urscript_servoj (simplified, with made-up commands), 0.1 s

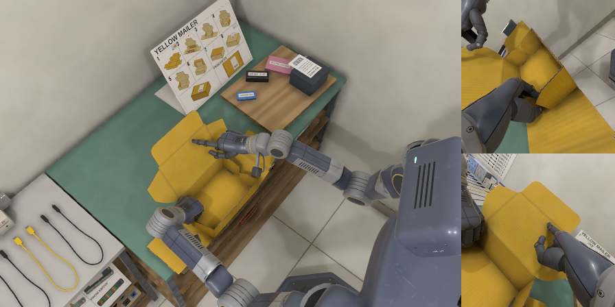R joints 23 26 -39 90 19 -48 -2, 615 -91 915, 40 15 -90, 85 32 43, 0, tips 36 83 86, 28 148 91, 5 40 64, -10 37 59, -21 38 55. L joints 9 42 -16 51 48 -83 -88, 571 103 797, 10 -1 -100, -3 100 -2, 0, tips 15 -46 122, 21 -60 124, 4 -59 124, -12 -59 121, -28 -60 109. Torso joints 590. Base. Camera 148 424 2039, 33 -41 -85, -78 -63 0
right: servoj([0.4066, 0.4543, -0.6863, 1.5737, 0.3335, -0.8340, -0.0349])
right: rq_move(255)
right: set_thumb([0.036, 0.083, 0.086])
right: set_index([0.028, 0.148, 0.091])
right: set_middle([0.005, 0.040, 0.064])
right: set_ring([-0.010, 0.037, 0.059])
right: set_little([-0.021, 0.038, 0.055])
left: servoj([0.1535, 0.7324, -0.2872, 0.8883, 0.8452, -1.4541, -1.5318])
left: rq_move(255)
left: set_thumb([0.015, -0.046, 0.122])
left: set_index([0.021, -0.060, 0.124])
left: set_middle([0.004, -0.059, 0.124])
left: set_ring([-0.012, -0.059, 0.121])
left: set_little([-0.028, -0.060, 0.109])
set_torso([0.590])
set_base([0.000, 0.000, 0.0000])

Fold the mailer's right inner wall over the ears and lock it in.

right: servoj([0.4181, 0.4155, -0.6851, 1.6440, 0.3083, -0.8750, -0.0278])
right: set_index([0.025, 0.151, 0.087])
right: set_little([-0.021, 0.038, 0.056])
left: servoj([0.1507, 0.7271, -0.2912, 0.8698, 0.8377, -1.4420, -1.5429])
left: set_thumb([0.017, -0.055, 0.119])
left: set_index([0.021, -0.056, 0.123])
left: set_middle([0.004, -0.058, 0.124])
left: set_ring([-0.013, -0.059, 0.121])
left: set_little([-0.027, -0.061, 0.109])
